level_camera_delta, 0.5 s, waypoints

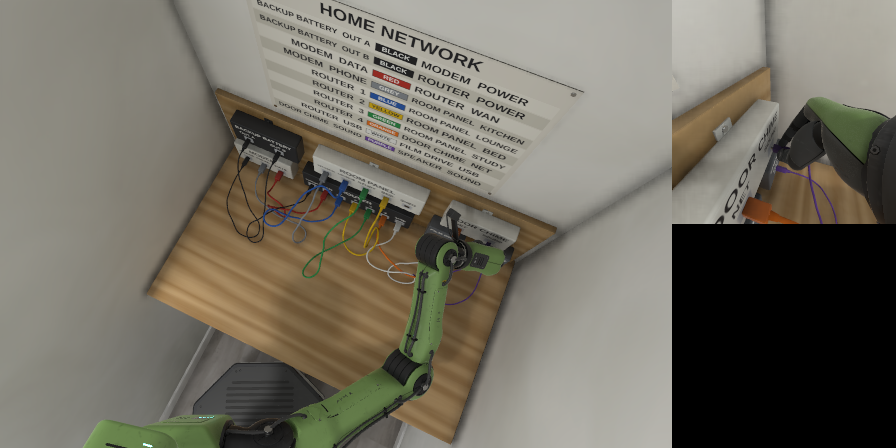R 360 1060 286, 30 86 42, 89 -10 -44, 0, tips 12 38 123, 16 57 126, 7 45 63, -10 43 56. Base. Camera 2063, -1 95 31, 100 1 0

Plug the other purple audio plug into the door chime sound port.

R500502506501499501501t504518493i504480491m500500500r500500501 B500500500
